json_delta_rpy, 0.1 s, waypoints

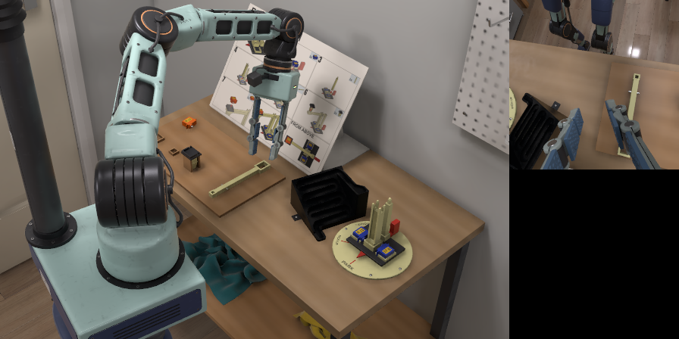R 452 291 140, -32 -25 -91, -59 80 -1, 38. Base. Camera -258 -858 1211, 39 66 -64, 86 -51 0

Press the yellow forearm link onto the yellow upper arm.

{"arm": {"position": {"x": -4.9, "y": 18.2, "z": -13.7}, "rotation": {"roll": 1.1, "pitch": -1.2, "yaw": -9.5}}, "base": {"forward": 0.2, "left": -0.4, "turn_left": 0.0}}
